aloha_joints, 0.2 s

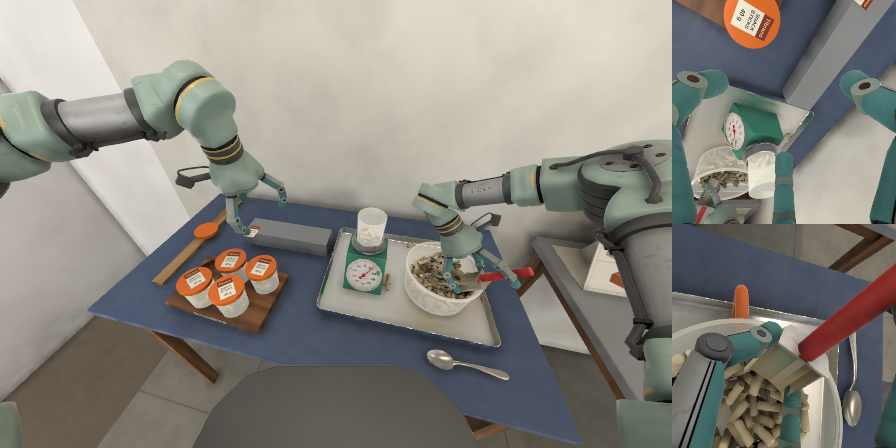R joints 106 31 -133 90 -126 125 37, 461 -368 906, -34 -61 -72, -87 50 -1, 89, tips 0 -11 147, 68 41 144, -54 42 145. L joints 113 40 -95 107 -116 104 80, 517 178 1069, 26 -5 -96, 67 73 14, 96, tips 0 56 147, 49 -28 147, -48 -28 147. Torso joints 325. Base. Head 0 40. Camera 112 0 1369, 76 0 -65, 0 -100 0
[1.979, 0.707, -1.652, 1.865, -2.018, 1.822, 1.394, 0.67, 0.000, 0.056, 0.147, 0.049, -0.028, 0.147, -0.048, -0.028, 0.147, 1.858, 0.536, -2.315, 1.568, -2.192, 2.185, 0.638, 0.63, 0.000, -0.011, 0.147, 0.068, 0.041, 0.144, -0.054, 0.042, 0.145, 0.325, 0.000, 0.000, 0.000, 0.000, 0.699]

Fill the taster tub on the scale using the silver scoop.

[1.981, 0.707, -1.651, 1.867, -2.018, 1.823, 1.396, 0.68, 0.000, 0.056, 0.147, 0.048, -0.028, 0.147, -0.048, -0.027, 0.147, 1.789, 0.502, -2.292, 1.512, -2.195, 2.153, 0.663, 0.52, 0.000, 0.012, 0.133, 0.066, 0.031, 0.146, -0.048, 0.021, 0.147, 0.325, 0.000, 0.000, 0.000, 0.001, 0.699]
